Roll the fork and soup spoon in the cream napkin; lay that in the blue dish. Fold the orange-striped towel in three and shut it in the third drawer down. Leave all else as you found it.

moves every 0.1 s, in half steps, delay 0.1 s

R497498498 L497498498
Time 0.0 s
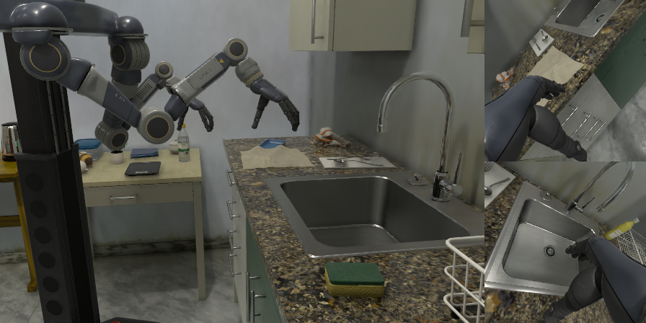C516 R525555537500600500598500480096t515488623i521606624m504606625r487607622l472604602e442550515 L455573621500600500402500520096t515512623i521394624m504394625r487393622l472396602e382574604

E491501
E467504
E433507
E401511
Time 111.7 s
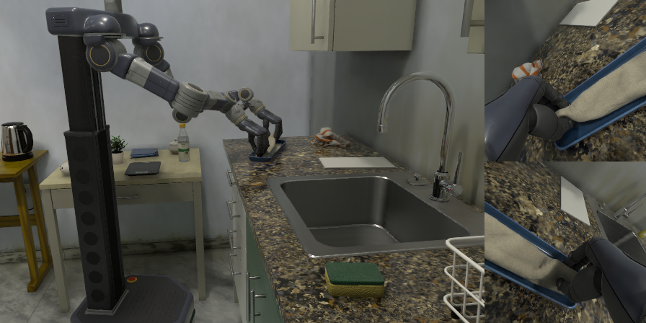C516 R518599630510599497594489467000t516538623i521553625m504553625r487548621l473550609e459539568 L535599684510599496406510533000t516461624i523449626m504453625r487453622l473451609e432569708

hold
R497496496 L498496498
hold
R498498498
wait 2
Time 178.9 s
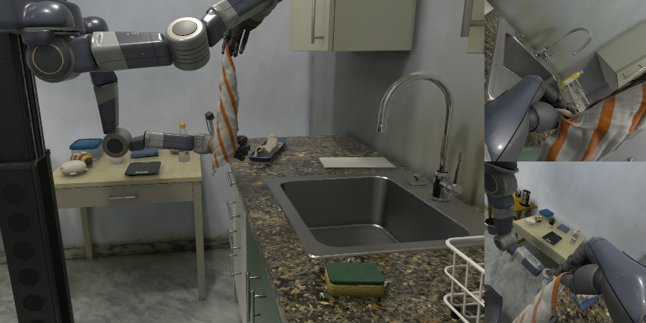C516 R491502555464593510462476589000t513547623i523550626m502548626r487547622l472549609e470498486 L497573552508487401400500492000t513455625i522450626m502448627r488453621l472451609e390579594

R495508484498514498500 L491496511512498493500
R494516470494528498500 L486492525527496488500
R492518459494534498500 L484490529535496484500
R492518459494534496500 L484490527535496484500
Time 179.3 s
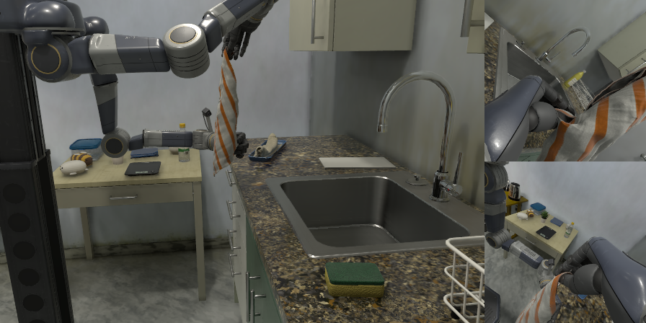C516 R490505550468594512477479595000t514547623i523551626m502548625r487547622l472549609e470503474 L495572556509503400401509491000t513455625i522450626m502448627r488453621l472451609e388579593

R492518461494534496500e485522425 L484490527535496484500
R492518465494534498500e482516431 L484490529535496484500
R492520465496534498500 L484488527533496484500
R494520468496532496500 L484488525533496484500
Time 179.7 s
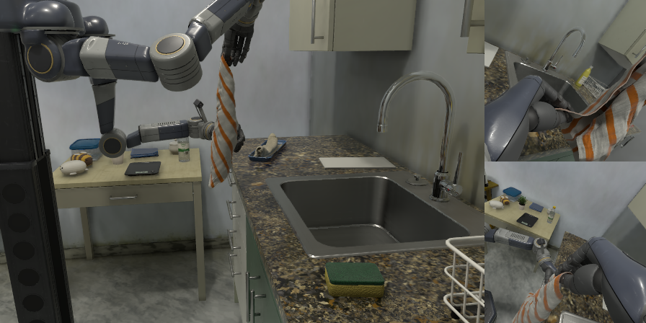C516 R490510542474595516502484599000t514547623i523551626m502548626r487547622l472549609e466509458 L493571562515527405403523492000t513454625i522449626m502447627r488453621l472451609e386579593

R494520468494532496500 L485486523535496484500
R494522468492534498500 L487486523535496484500
R496522470494534498500e473506450 L487484523533496484500
R496522472494532496500 L487484523533496484500
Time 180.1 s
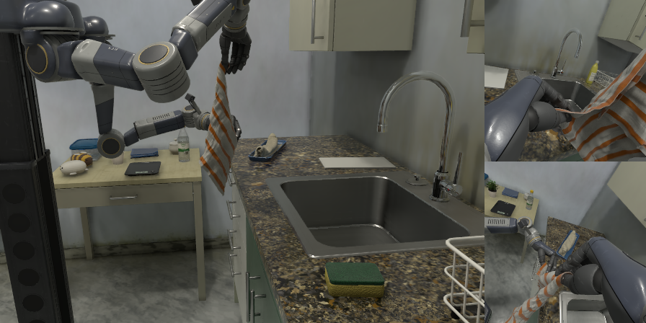C516 R489515535481597518526488596000t514547623i523551626m502548625r487547622l472549609e460511446 L490569568522548415407536496000t513453624i522449626m502447627r488453621l472451609e384580592

R496524472494532496500 L487482521533496484500
R496526474494534496500 L487482519533496486500
R498528474494536496500 L487482519532494494500
R498530474492536496500 L489482517528492502500
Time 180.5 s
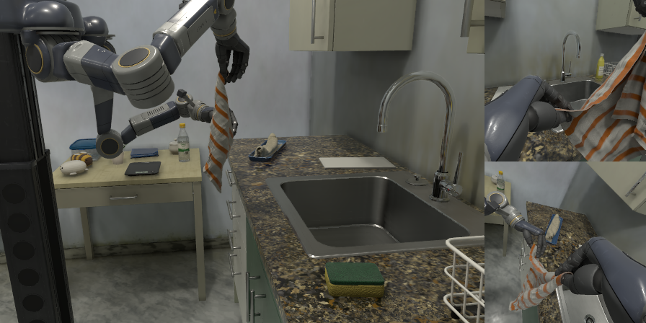C516 R490521529489598518550490586000t514547623i523551626m502548625r487547622l472549609e454513437 L488566573530566431410544503000t513453624i522449626m502447627r488453621l472451609e383580591

R498532474492536496500e472496466 L491480515523490509500
R499534476492536496500e476494472 L491480515523488515500
R499536478492536496500e478494475 L491480515523486515500
R499538480494536496500 L493478516521486515500
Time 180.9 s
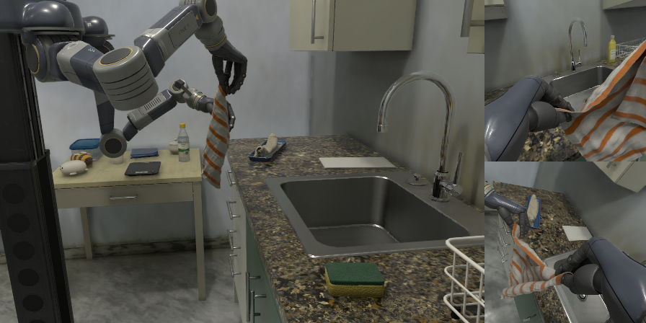C516 R490529523496599514571493570000t514547623i523551626m502548625r487547622l472549609e448512431 L486563577529579447406535502000t513453624i522448626m502447627r488453621l472451609e387579594

R501540482494538498500 L493478514521488515500e542492535
R503542482494538498500 L493476514523488515500
R503542484492536496500 L495476514523486517500
R501542486492536496500 L495474512521486517500
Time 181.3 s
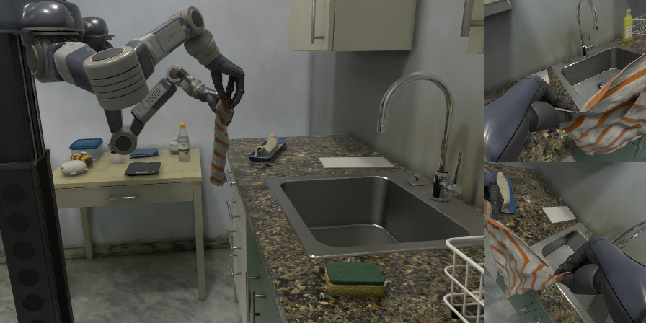C516 R491538519502600510587493548000t514547623i523551626m502548625r487547622l472549609e446512429 L485558581523590463403523497000t513453624i522448626m502447627r488453621l472451609e397577601

R503542486494538496500 L495474512521488515500
R503542484494538496500 L495474512523488515500
R503544486492538496500 L495474510523486517500
R503540488492534496500e521502521 L495474510521488515500
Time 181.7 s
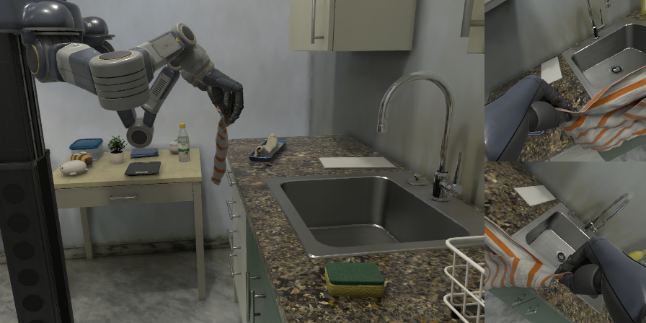C516 R493548516507600504597492522000t514547623i523551626m502548625r487547622l472549609e448514431 L484553584514597481401512490000t513452624i522448626m502448627r488453621l472451609e411571607

R500524492496522498500e513496513 L498484506513492509500
Re504500502
L496498500
hold
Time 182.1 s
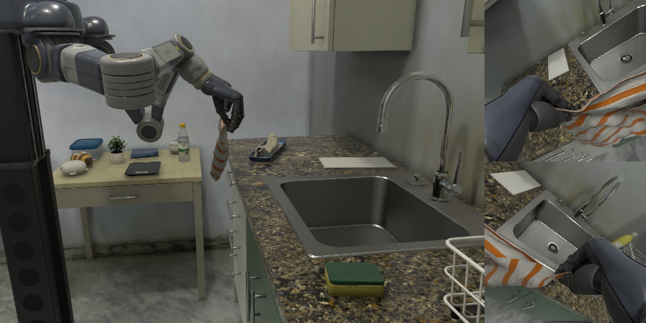C516 R493551514509600501599491512000t514547623i523551626m502548625r487547622l472549609e450514433 L484551585511599487401509487000t513452624i522448626m502448627r488453621l472451609e416568609

hold
hold
R500500500
hold
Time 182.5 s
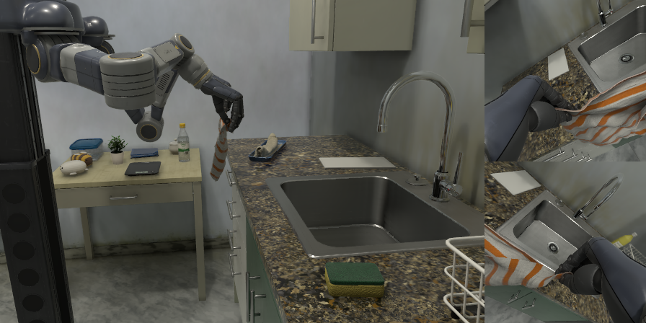C516 R493551514509600501599491513000t514547623i523551626m502548625r487547622l472549609e450514433 L484551585511599487401509487000t513452624i522448626m502448627r488453621l472451609e416568609

hold
hold
hold
hold
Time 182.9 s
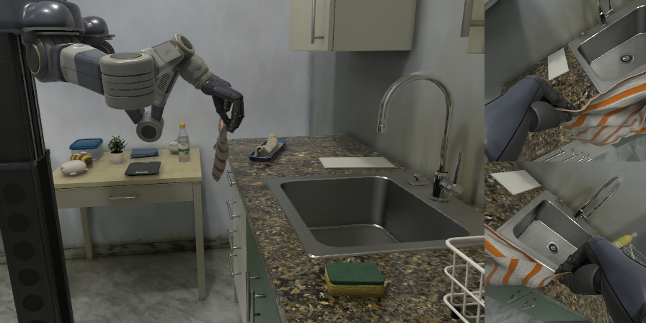C516 R493551514509600501599491513000t514547623i523551626m502548625r487547622l472549609e450514433 L484551585511599487401509487000t513452624i522448626m502448627r488453621l472451609e416568609

hold
hold
hold
hold
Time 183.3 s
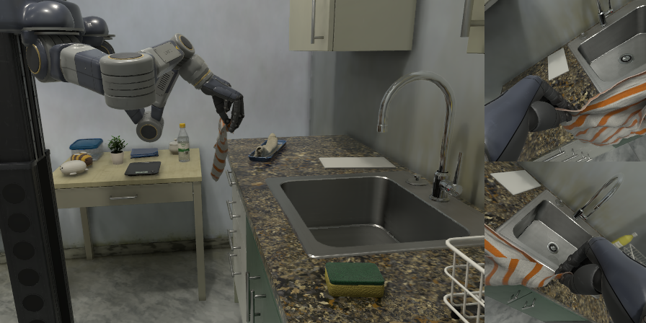C516 R493551514509600501599491513000t514547623i523551626m502548625r487547622l472549609e450514433 L484551585511599487401509487000t513452624i522448626m502448627r488453621l472451609e416568609

hold
hold
hold
hold
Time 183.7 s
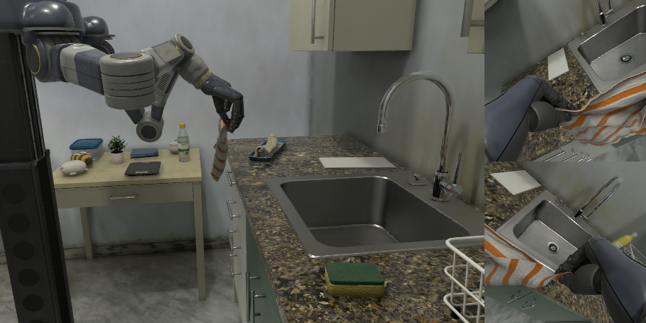C516 R493551514509600501599491513000t514547623i523551626m502548625r487547622l472549609e450514433 L484551585511599487401509487000t513452624i522448626m502448627r488453621l472451609e416568609

hold
hold
R502510506514498501500 L500476496502500498500
R505520512530498504500 L504454492502500494500
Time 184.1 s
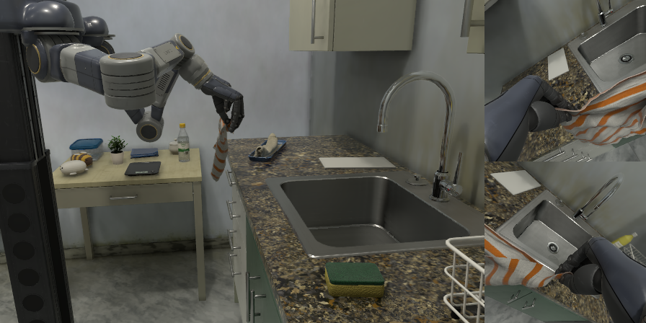C516 R494552515508600505599491513000t514547623i523551626m502548625r487547622l472549609e448516432 L484549585511599488401510487000t513452624i522448626m502448627r488453621l472451609e418567609

R505524512536498504500 L507444488502500492500
R503524514538496504500e451560477 L507446486505500490500
R503524516538496504500e451558483 L507446488505500490500
R503522518536498504500e452560491 L505448488504500492500
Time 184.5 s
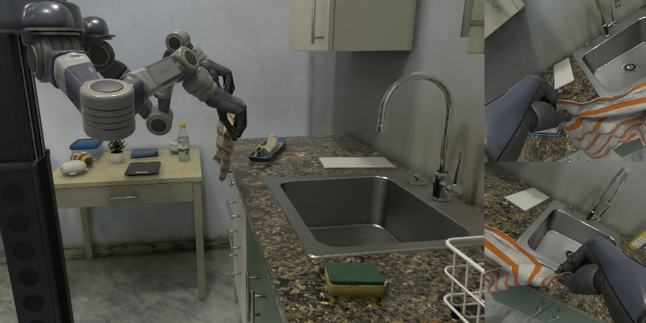C516 R495558519504595532599492513000t514547623i523551626m502548625r487547622l472549609e438529427 L487537582518598490402517488000t513452624i522448626m502448627r488453622l472451609e427560610

R503520520536498504500e454560497 L507448488502498492500
R505520522538498504500e456556501 L507450484502498492500
R505522522538498504500 L507452482504500492500
R503520522536496504500 L509450479504500492500e536458500
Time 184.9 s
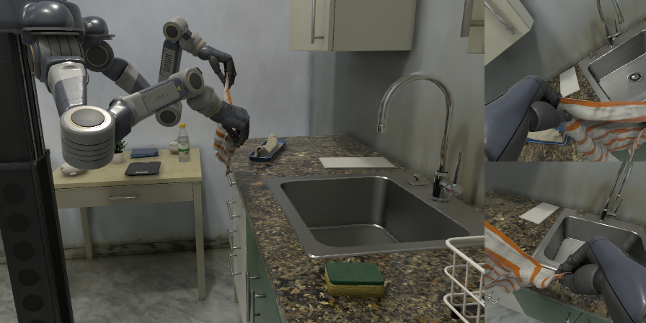C516 R496562525500582557599492512000t514547623i523551626m502548625r487547622l472549609e428542428 L489527579523597493403523488000t513452624i522448626m502448627r488453621l472451609e436552609

R503520524536498504500 L509452477506498494500e538438526
R504520528536498506500 L509454477512498499500e539408554
R504520534536498508500 L509456477514498503500e534388560
R504518536536498508500 L510458475514496505500e531382542
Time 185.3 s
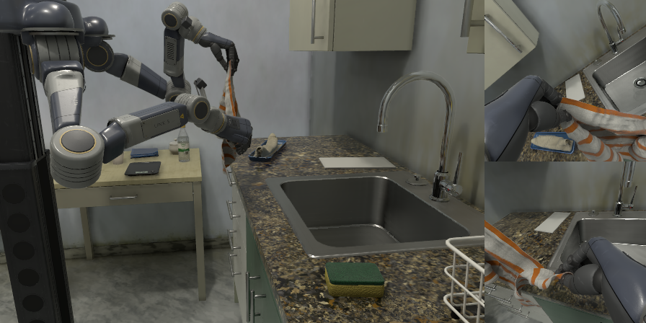C516 R497566532495563577599493512000t513547623i523551626m502548625r487547622l472549609e423550431 L492516573525597501404525488000t513452624i522448626m502448627r488453621l472451609e444533618

R502518536535498510500 L510460471514496505500e527388522
R502516536535500510500 L510460469516496505500e522392507
R502514538536500508500 L510460465516496505500e519400491
R504514540536500508500 L510460465514496505500e518412475
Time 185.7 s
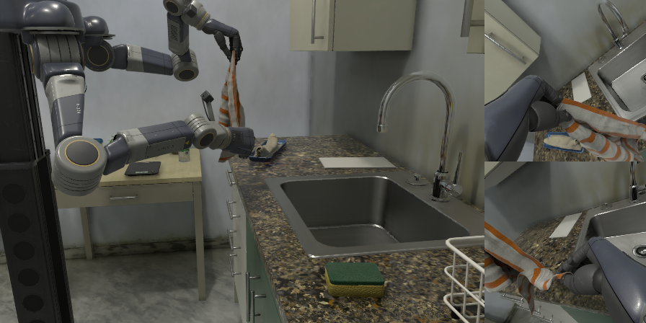C516 R498569541490540591599497512000t513547623i523551626m502548625r487547622l472549609e421557437 L495508567520597514403522487000t513452624i522448626m502448627r488453622l472451609e450509620

R503514542536500508500 L512462465514498505500e512418471
R501512542534498508500 L510464467514498503500e508428466
R498506526520498505500 L505476480508498500500e506460474
Re499506514 Le500488492
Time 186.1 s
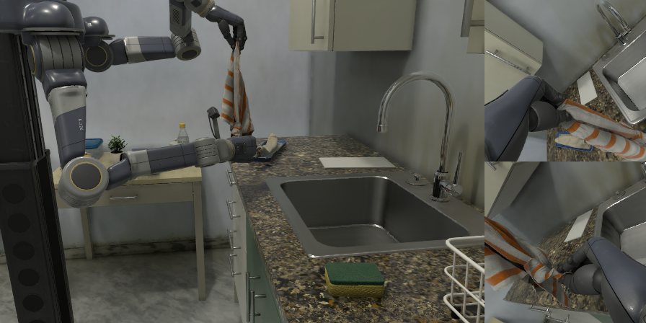C516 R499571549487518598599500513000t513547623i523551626m502548625r487547622l472549609e416568450 L497501561517596523403521487000t513452624i522448626m502448627r488453621l472451609e452494613

hold
R498498502 L496498502
hold
hold
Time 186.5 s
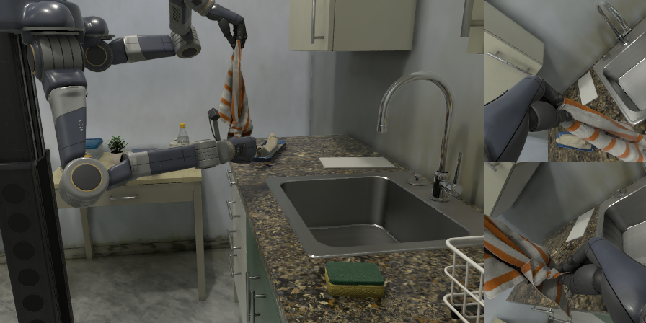C516 R499571549487518598599500513000t513547623i523551626m502548625r487547622l472549609e416568450 L497501561517596523403521487000t513452624i522448626m502448627r488453622l472451609e452494614

hold
R496498500
R496498500502500500500
R496498500 L496498502
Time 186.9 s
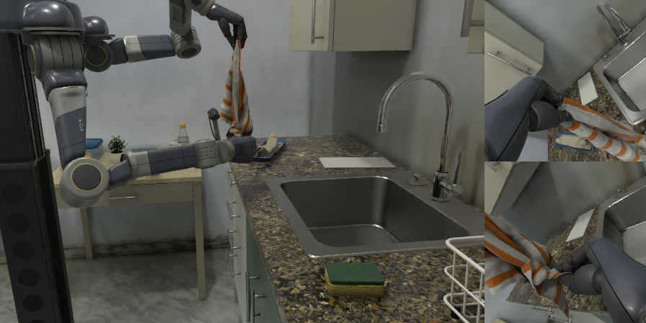C516 R499570549487518598599500513000t513547623i523551626m502548625r487547622l472549609e416568450 L497501561517596523403521487000t513452624i522448626m503448627r488453621l472451609e452494614

hold
hold
hold
L498498500
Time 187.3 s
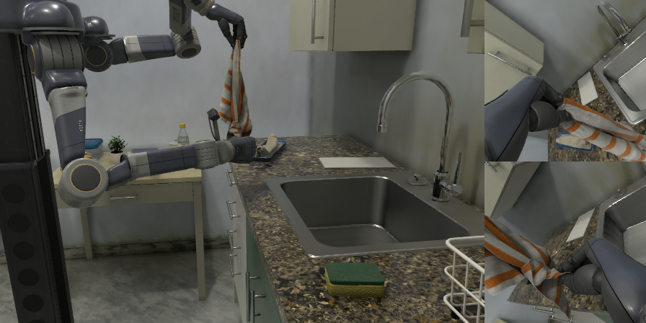C516 R499570549487517598599500513000t513547623i523551626m502548625r487547622l472549609e416569450 L497501561517596523403521487000t513452624i522448626m503448627r488453622l472451609e452494614

hold
hold
hold
hold
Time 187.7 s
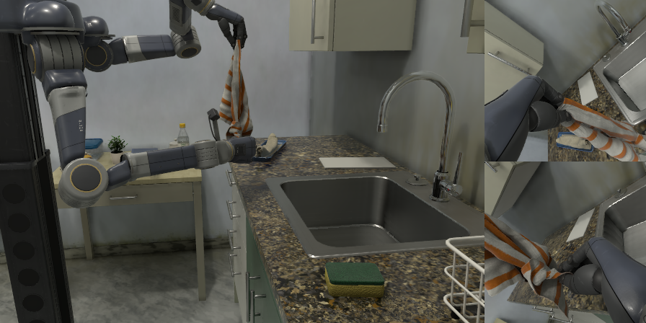C516 R499570549487517598599500513000t513547623i523551626m502548625r487547622l472549609e416569450 L497501561517596523403521487000t513452624i522448626m503448627r488453622l472451609e452494614

hold
hold
Rt504521489i496485493m502496497r500503500l499504500
Rt503501497i498500498m501507500r500506499l499509500
